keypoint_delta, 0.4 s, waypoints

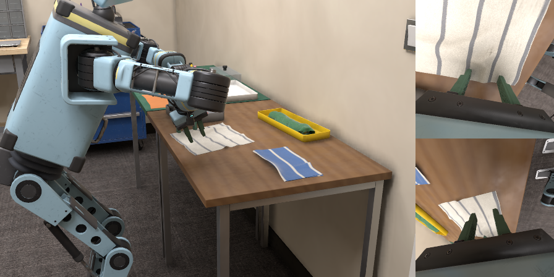R -46 539 1536, 23 89 39, -88 36 -31, 36. L -89 586 1758, 8 99 -14, -88 0 -47, 58. Base. Camera 1381, 0 34 94, 100 1 0

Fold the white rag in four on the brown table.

R550487536482519485459509466 L498488499504500502496501497 B500500500
